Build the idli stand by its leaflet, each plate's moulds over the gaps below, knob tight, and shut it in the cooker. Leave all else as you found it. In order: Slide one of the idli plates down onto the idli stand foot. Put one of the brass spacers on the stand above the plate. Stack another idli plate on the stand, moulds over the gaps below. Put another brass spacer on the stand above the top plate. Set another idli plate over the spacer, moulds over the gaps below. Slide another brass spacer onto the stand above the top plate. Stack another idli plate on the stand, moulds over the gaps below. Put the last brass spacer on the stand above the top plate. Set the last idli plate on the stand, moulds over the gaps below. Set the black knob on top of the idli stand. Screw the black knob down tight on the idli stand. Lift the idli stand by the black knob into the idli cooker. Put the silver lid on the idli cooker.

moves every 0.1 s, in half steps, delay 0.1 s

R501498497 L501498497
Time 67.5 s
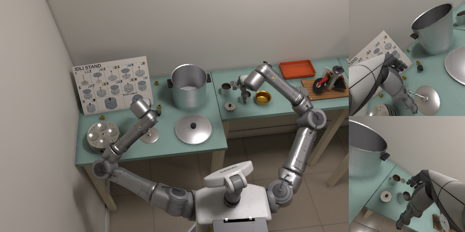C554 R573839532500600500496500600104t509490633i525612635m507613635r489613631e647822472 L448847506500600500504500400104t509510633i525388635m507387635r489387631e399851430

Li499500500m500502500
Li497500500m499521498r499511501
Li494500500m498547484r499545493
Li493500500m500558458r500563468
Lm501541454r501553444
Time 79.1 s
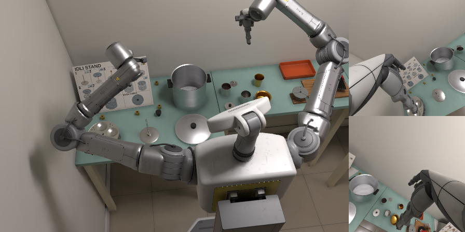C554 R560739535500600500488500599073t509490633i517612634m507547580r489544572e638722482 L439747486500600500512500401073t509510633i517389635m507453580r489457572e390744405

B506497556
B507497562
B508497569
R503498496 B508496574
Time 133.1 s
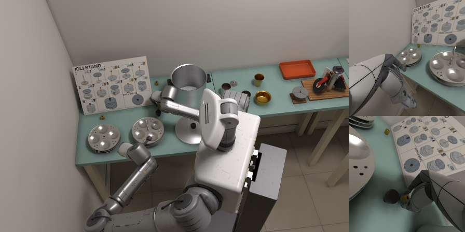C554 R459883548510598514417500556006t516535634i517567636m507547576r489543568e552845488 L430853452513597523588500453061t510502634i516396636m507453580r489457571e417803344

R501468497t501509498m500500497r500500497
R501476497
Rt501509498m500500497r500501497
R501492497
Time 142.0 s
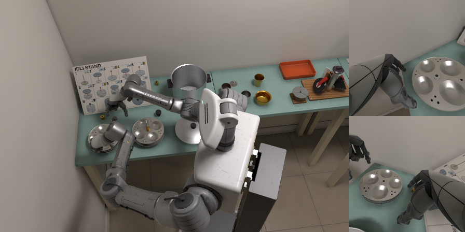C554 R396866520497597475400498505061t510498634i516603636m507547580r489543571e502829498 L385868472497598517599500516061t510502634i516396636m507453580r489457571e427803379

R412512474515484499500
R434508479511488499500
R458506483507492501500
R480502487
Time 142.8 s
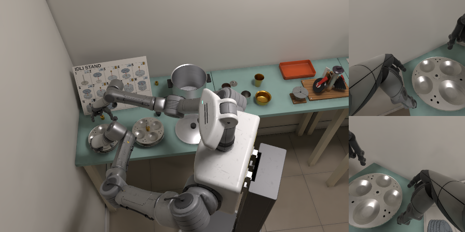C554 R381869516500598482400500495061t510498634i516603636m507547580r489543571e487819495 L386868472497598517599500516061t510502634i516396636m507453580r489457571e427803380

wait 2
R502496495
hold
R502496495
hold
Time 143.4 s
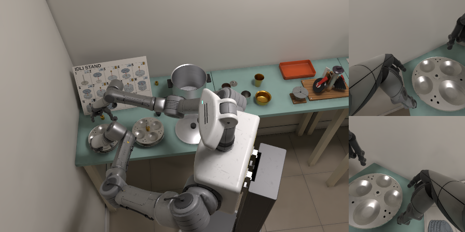C554 R381869516500598482400500495061t510498634i516603636m507547580r489543571e487819495 L386868472497598517599500516061t510502634i516396636m507453580r489457571e427803380

hold
R503504496 L501506497
R504512494 L502514499
R504524494 L503526501
R504532494 L501532502
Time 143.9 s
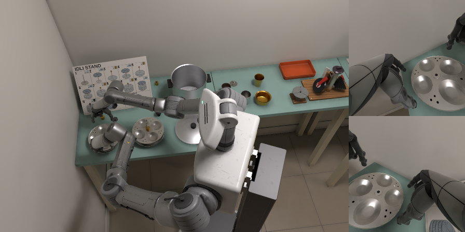C554 R381871515500598482400500495061t510498634i516603636m507547580r489543571e487820495 L385871472497598517599500516061t510502634i516396636m507453580r489457571e429804381

R503536492 L502536504
R504532489 L500532504
R503522487 L501522506
R505512487 L501512506
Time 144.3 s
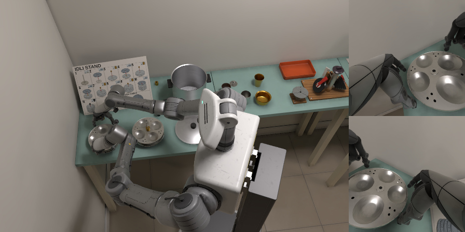C554 R381878514501598482400500495061t510498634i516603636m507547580r489543571e486821493 L385878473497598517599500516061t510502634i516396636m507453580r489457571e432807383

R504502485 L502504508
R503498483 L501498511
R502492486 L500492509
R503486487t500501500 L501486506t500497500i501502500m500500499r500500499
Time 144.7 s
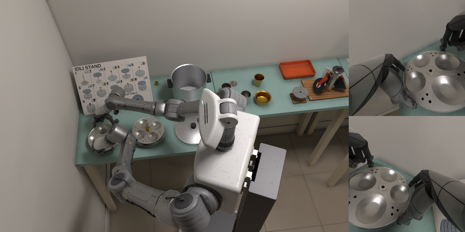C554 R381879512500599483400499495063t510497634i515605635m507547580r489543571e487822492 L385879475497599517599500516063t510503634i515396635m507453580r489457571e434807386

R503476487t500504501i501496501m500500498r500500498 L503474505m500500498r500500498
R504468489i502496501m500500497r500500497 L504462503m500500497r500500497e487480506
R502466490 L504462503t500496501m500500497
R502472490m500500498 L504470503t500497501r500499498
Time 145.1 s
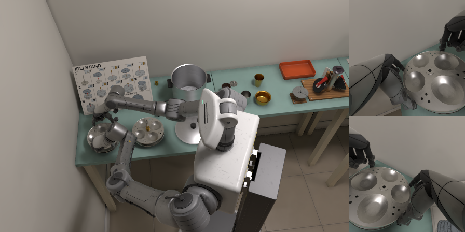C554 R381874512500599483400499495063t510497634i514606635m507547577r489544569e488822493 L385874476497599517599501516064t510503633i515395635m507453577r489457569e432804385

R502482490 L504482503500500500500i502502501
L504488503
Lt500496500i502503501
hold
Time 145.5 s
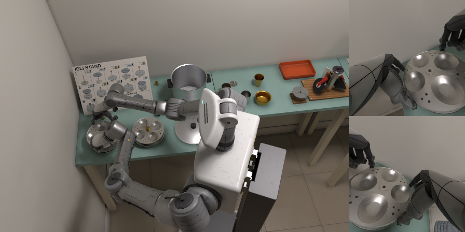C554 R381872512500599483400499495064t510497634i514605635m507547576r489543569e488822493 L385872476497599516599501516064t510503634i514395635m507453576r489456567e431803385

L502494504
Rm500500499r500501499
hold
R502496490 L504492505t500497501i502502501
R511490490500502500500 L511486504
R521480492500504500500 L518478505503504501500r500500501
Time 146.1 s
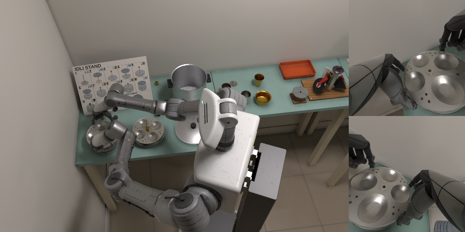C554 R382871512500599483400500495064t510497634i514606635m507547576r489544568e489823493 L385871476497599516599501516064t510504633i514394635m507453576r489456567e431803385

R539468494500508500500 L529466506501508502500t500496501
R554456496498512501500 L541454507500512500500i502504501
R571444499498516501500 L551440508502516499500r500500499
R580436499498518501500 L558432509502518499500e478478486
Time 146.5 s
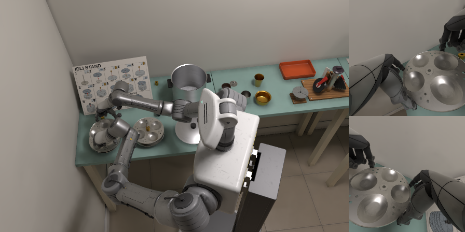C554 R392863513498599483400499503063t510497634i514605635m507547576r489544568e500829494 L392864477498599517600501509065t510504634i514393635m507453576r489456568e428802381

R584434499499518498500 L561430510500520500500e479474493
R584434499499518498500 L561430510500520500500e483474497
R584436499499518498500e546520498 L563434511499520498500e488478499
R586442498499518498500 L566440512501520497500e491480504
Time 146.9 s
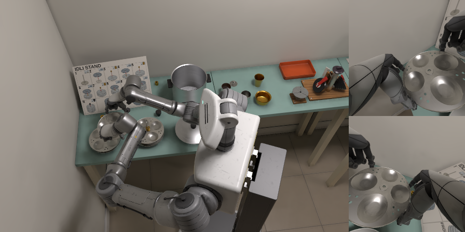C554 R408850514495599484401498517063t510497634i514605635m507547576r489544568e512835495 L404851478500599517600501495066t510505634i514393635m507453576r489456567e424797379

R590454498499518498500 L571452512502520499500e495486509
R595468498497518499500 L575464512502520499500
R600482500497516499500 L582478513500520500500
R603492501499516498500 L586488516499518498500
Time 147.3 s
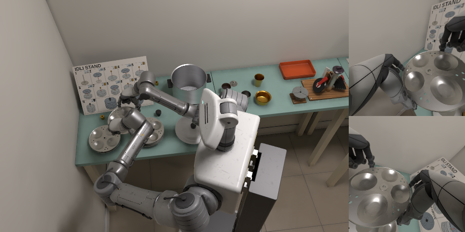C554 R425844515493598484404498528063t510497634i514606635m507547576r489544568e522839494 L416844480502599517599501484066t510505634i514393635m507453576r489456567e423796379

R600498500498516496500 L583496515499516498500e515506522
R590502498499512498500 L578500513502514499500e515506522
R572504498499508498500 L567504509502510499500e516508519
R554506496499504498500 L553504508502506499500e516508519
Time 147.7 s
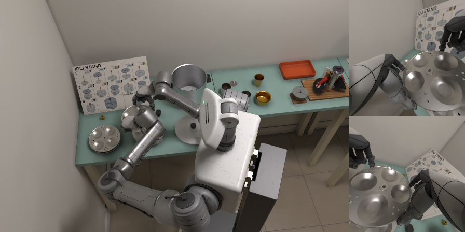C554 R445844517492599485408498538063t510497634i514606635m507547576r489544568e540844490 L433844483504599517596501473066t510505634i514393635m507453576r489456567e426798383

R536506496 L538504506
R520504495 L524502504
R510502493 L514500502t499495500i503505501
Lt499495500
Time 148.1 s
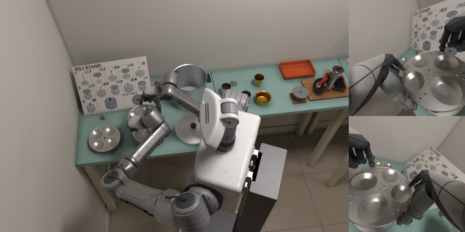C554 R451845517493599485408499539063t510497634i514606635m507547576r489544568e545845489 L438845484504599517596501472066t510505633i514394635m507453576r489456567e428799385

Lt499495500
Lt500495501
Lt499495501
Lt499495501
Lt499495501
R499500494 L507498501t499495501
R501502493 L508502503t499495501
R502506495 L510506502t499495501
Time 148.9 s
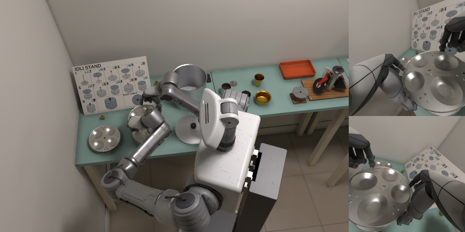C554 R451845517493599485408499539063t510497634i514606635m507547576r489544568e545845489 L438846483504599517596501472066t510505633i514394635m507453576r489456567e428799385

R502510495500498500500 L510508502500500500500t499495501
R502512495 L510510502t499495501
R502510495 L508510503t499495501
R501508493 L505508502502500499500t499495501
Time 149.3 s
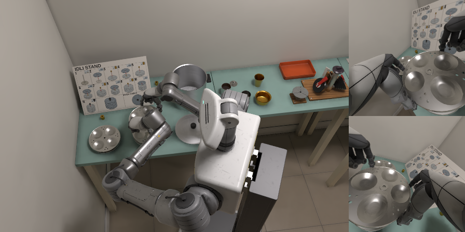C554 R451848518493599485408499539064t510497634i514606635m507547576r489544568e546845488 L439848484504599516596501472066t510505634i514394635m507453576r489456567e429801385

R498508492 L505504502t499495500
R498506492 L504502500t499495500
L504502500t499495501
Lt499496501
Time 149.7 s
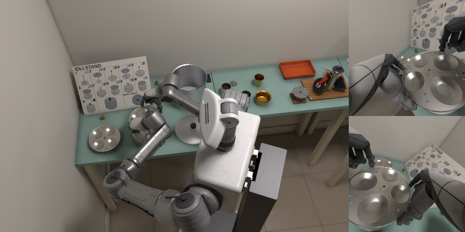C554 R451850518493599485408500539064t510497634i514606635m507547576r489544568e547846487 L439850484504599516596500473065t510504633i514393634m507453576r489456567e430802385

Lt499495501
Lt499495501
Lt499495501
R498500492 L505498502t499495501
R498512492 L505508502t499495500
R500526491 L505524502t499495500
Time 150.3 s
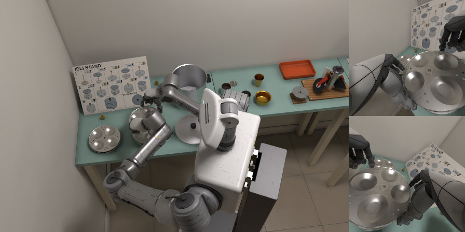C554 R451850518493599485408499539064t510497634i514606635m507547576r489544568e547846487 L439850484504599516596500473066t510505634i514393634m507453576r489456567e430802385

R500548491 L504548500t500495500e512516501
R498566492 L504564500t499495501e516522501
R499568494 L504564500t499496501e518524500
R499554494t500504500 L504552500t499497500i502504501e518522500
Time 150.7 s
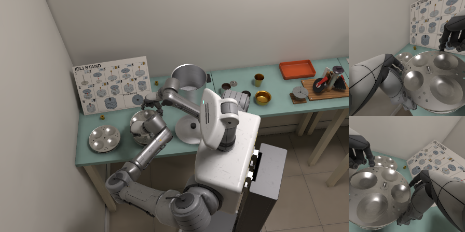C554 R451859518493599484408500539063t510497634i514606635m507547576r489544568e550847484 L439859484504599516596500473066t510504633i514393634m507453576r489456567e432805385

R501536493t500502500i502498501m500500501r500499501 L504534500t500499500i501501501e512514501
R501520497t500499500i502501501m500500503r500499502 L503518496t500500499i500499500
R502506504t499497500i502503500m500500504r500499503 L502506490t500501500
R505498511t499497500m500500504r500500503 L497500484i501500500
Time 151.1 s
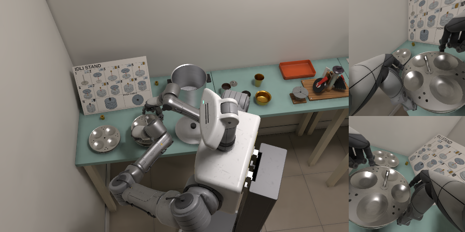C554 R451868518493599484408500539064t510497634i514606635m507547577r489544569e552848480 L439868484504599516596500473067t510505633i514392634m507453576r489456567e434809384

R510496520i501502500m500500502 L493496477i500499500
R511496523 L492494470t500502500i501498500m500500502r500500502
R511496522 L493496472t500501501m500500503r500501503
R505496515t500502500i500497500 L494496478t501495501i502505501m500500504r500501504
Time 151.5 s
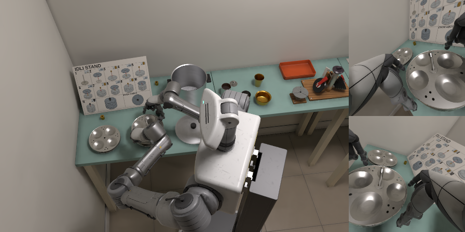C554 R453868522493599484408500538069t509493634i516609635m507547580r489544571e553847483 L438867479504598517596500472070t509507633i515390634m507453577r489456568e432810379

R493496517501498502500t501505500i500494500 L494490474500502500500i501506502m500500502r500500502
R477498522504496503500t501508500i500491500 L491480464502506499500m500500499r500500499e473488462
R458502536507494505500t502510500i500491500 L484468441505514497500t500501499i501502500m500500501r500500501e456480433
R438504546510490506500t502510500i500490500 L476458420507518496500t500501500i501499500m500500501r500500501e444474405
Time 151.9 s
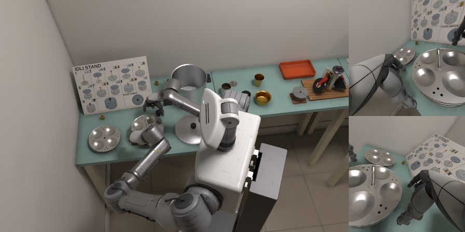C554 R451867526492599485407499537060t510499634i516602635m507547580r489544571e552846486 L437866475505598517596501471062t510501634i516395636m507453580r489456571e429809375

R424504549512490507500t502510500i500490500 L474452406509520496500t500498500i500501500m500500499r500500499e444470387
R417504543512490507500t502511500i500489500 L476452409507520496500t500499500i500500499m500499500r501500500e452466388
R412506525513490509500t502511500i500489500 L483460428505516497500t500497500i500502500m500500499r500500499e466468412
R406506508513488509500t502510500i500489500 L490472452503512496500t500498500i500501500m500500499r500500499
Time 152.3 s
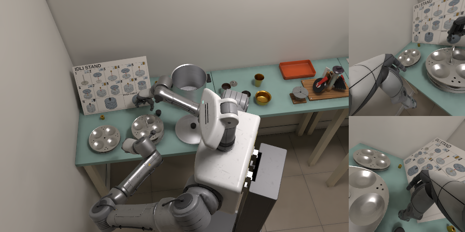C554 R434869537489599492405492529038t512513634i516587636m507547580r489544571e537842494 L431856456510597522590501457061t510501634i516397636m507453580r490457571e417802349

R402508495513488509500t501509500i500495500 L495486476t500501500i500499500m500500501r500500501
R399508489513488509500t501507500i500495500 Li500499500m500500501r500500501
R397510486513490509500t499497500 L501498497
R395508485513490509500t499498500i500495500m500500498r500500498
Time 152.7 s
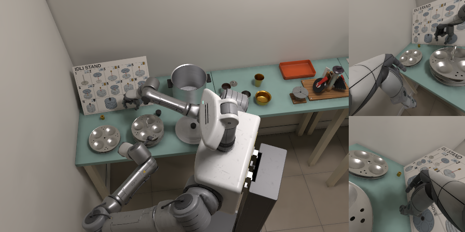C554 R414872537484599499403484520023t514524634i516579636m507547580r489544571e522838495 L430853452512597522589500454061t510501634i516396636m507453580r489457571e415800346

R396508484513488509500t500500501i500498500m500499500r500499500
R398506483515488508500t500501500m500500501r500500501
R404508485513490509500t500504499i500497499m500500499r500500499
R408506485512490507500t501503500i500499500m500501500r500501500
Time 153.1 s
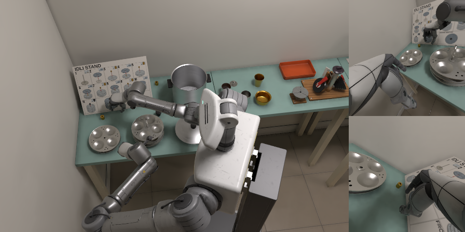C554 R392874535479598506403478511023t514522634i517577636m507547580r489543572e505832494 L430853452512597522589500454062t510502634i516396636m507453580r489457571e415800345

R430504490510492506500
R455500491r500500501
R480500492504498503500m500500501
R493496495
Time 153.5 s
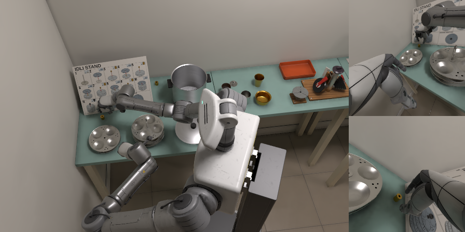C554 R379875534476596510403475505021t514525634i517576636m507547580r489544571e496827493 L430853452512597522589500454062t510502634i516396636m507453580r489457571e415800346

hold
hold
R501498497
hold
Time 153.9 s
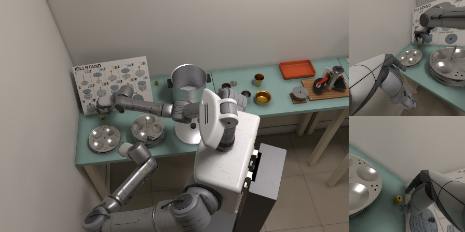C554 R379875533475596510403474505020t514525634i517576636m507547580r489544571e496827493 L430853452512597522589500454062t510502634i516396636m507453580r489457571e415800345

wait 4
L502498499
R502496499
hold
hold
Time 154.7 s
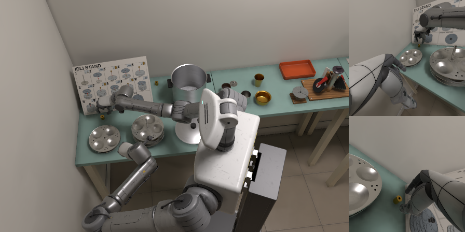C554 R379875534475596510403474505020t514525634i517576636m507547580r489544571e495827493 L430853452512597522589500454062t510502634i516396636m507453580r489457571e415800346

hold
R498504496t500503499i500497499
R496512495t500508499i500493499m500500498r500500498
R492522493t500502500i500498500m499500500r500499500
R488526493t500505499i500496499m500500499r500500499
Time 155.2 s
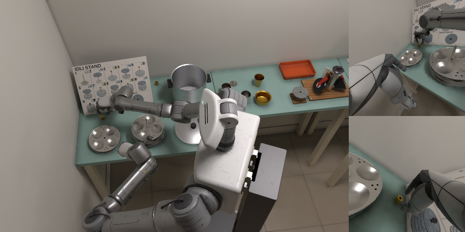C554 R378878533475596510403474505013t515530634i517572635m507547579r489543570e494827492 L430853452512597522589500454062t510502634i516396636m507453580r489457571e415800346

R489528492t499497500i499503500m500500501r500500501
R493526495t500500501i499500500
R497518495t500502501i499498501m500500501
R498508496t501504500
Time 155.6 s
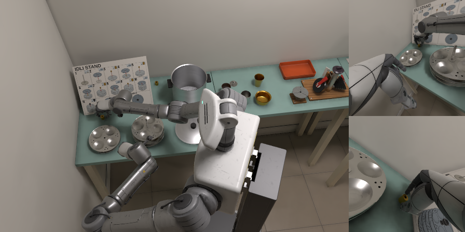C554 R375884533475596510403474505014t515529635i516572635m507547580r489543571e490825491 L430853452512597522589500454062t510502634i516396636m507453580r489457571e415800346

R501502497t501506500i500496500
Rt501505500i501494500
Rt500499500i500498500 L502500499
Rt500503498i501494498m500500499r500500499
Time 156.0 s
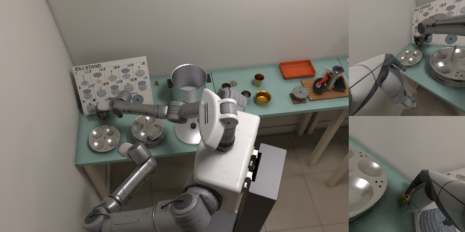C554 R375884533475596510403474505009t516533635i516569636m507547580r489543571e490824491 L430853452512597522589500454062t510502634i516396636m507453580r489457571e415800346

Rt500508497i501490497m500500497r500500497
Rt500509498i501492498m500500496
R503492496t501509498i501493498r500500497
R503482496t500508498m500500497r500500497
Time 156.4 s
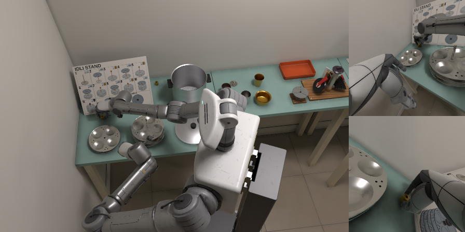C554 R375884533475596510403474505008t516534634i516568635m507547576r489543568e490824491 L430853452512597522589500454062t510502634i516396636m507453580r489457571e415800346

R503470496t500508498m500500497r500500497
R503462496t500508498m500500497r500500497
R503466496t500508498m500500497r500501497
R501476497
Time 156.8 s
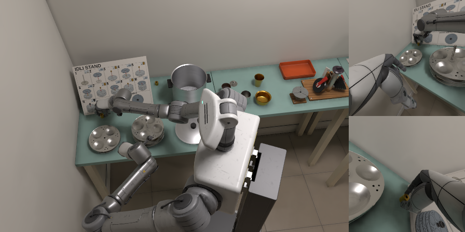C554 R375878532475596511403474505008t516533634i517567635m507547573r489544564e492825492 L430853452512597522589500454062t510502634i516396636m507453580r489457571e415800346

R501488497t501508498m500500497r500501497 L501498497
R501492497
Rt501508498m500500497r500501498
hold
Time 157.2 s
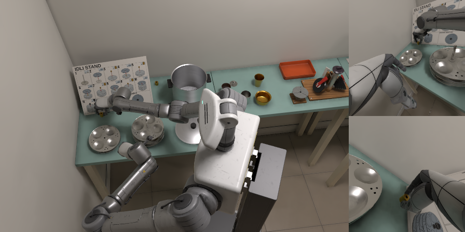C554 R375877532475596510403474505008t516533634i517568635m507547570r489545561e492825492 L430853452512597522589500454062t510502634i516396636m507453580r489457571e415800346

Rt501508498m500501498r500502499
hold
R503496496
R513490491500502500500
R529482486500504500500e524526486
R552472474500506500500e547544477
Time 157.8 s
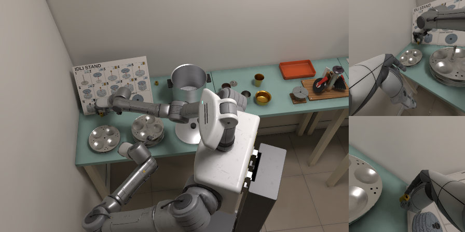C554 R377876532475596511403475505008t516534634i517568635m507548568r489547560e495828491 L430853452512597522589500454062t510502634i516396636m507453580r489457571e415800346

R570460466501510502500
R582452462501512502500
R587450459500514500500
R587450459499514498500
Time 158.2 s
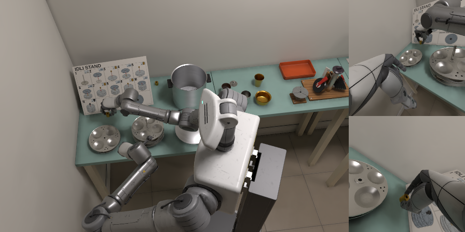C554 R391868525475596513404473512008t516534634i517568635m507548568r489547560e510840484 L430853452512597522589500454062t510502634i516396636m507453580r489457571e415800346

R586452458499514498500
R588452457499514498500
R589452459500512500500e565522488
R588452457500512500500e564516495
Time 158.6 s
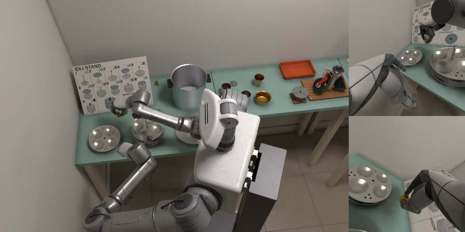C554 R409858517476596515406473522008t516534634i517568635m507548568r489547560e523847477 L430853452512597522589500454062t510502634i516396636m507453580r489457571e415800346

R588452457499512498500
R588450457499514498500
R586452458499514498500e547510486
R583456459499512498500e553506503
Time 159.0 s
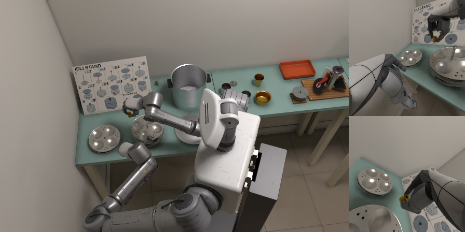C554 R427849509477596517409473531008t516534634i517567635m507548568r489547560e536850473 L430853452512597522589500454062t510502634i516396636m507453580r489457571e415800346

R577462462499510498500e547504499
R566476467499508498500
R554490474
R533500481
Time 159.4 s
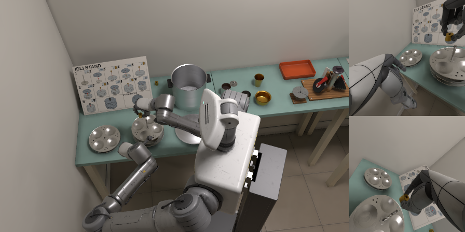C554 R440842503479596518411473537008t516534634i517567635m507548568r489547560e543851472 L430853452512597522589500454062t510502634i516396636m507453580r489457571e415800346

R519502489
R508504494
hold
hold
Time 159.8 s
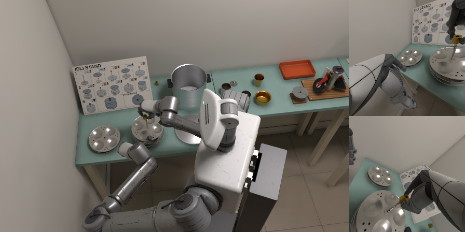C554 R445843501479596518411474537008t516534634i517567635m507548568r489547560e548851469 L430853452512597522589500454062t510502634i516396636m507453580r489457571e415800346

R504498498
hold
hold
R501500497
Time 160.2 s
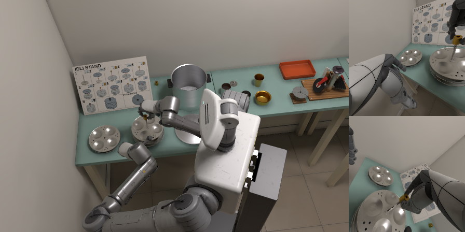C554 R445843501479596518411474537008t516534634i517567635m507548568r489547560e548851469 L430853452512597522589500454062t510502634i516396636m507453580r489457571e415800346

R503502496
R504506498
R505510497
R504510498
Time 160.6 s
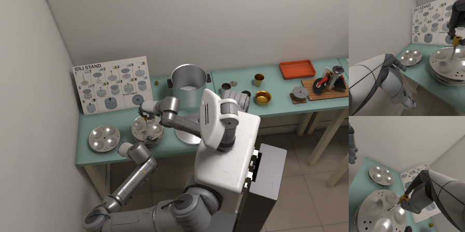C554 R445845501479596518411474537008t516534634i517567635m507548568r489547560e549851469 L430853452512597522589500454062t510502634i516396636m507453580r489457571e415800346

R504510498
R502506499
R501504497
hold
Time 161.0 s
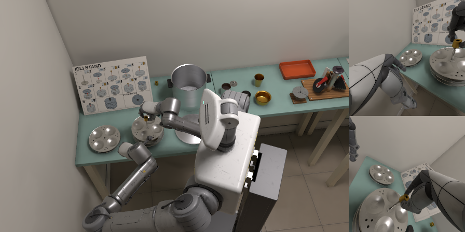C554 R446846501479596518411474537008t516534634i517567635m507548568r489547560e550851468 L430853452512597522589500454062t510502634i516396636m507453580r489457571e415800346

hold
hold
R502504499t501506499i501495499
R502512499498500501500t501505499i500496499m500500502r500499501
R502520499495498503500t501504499i500497499m500500503r500499502
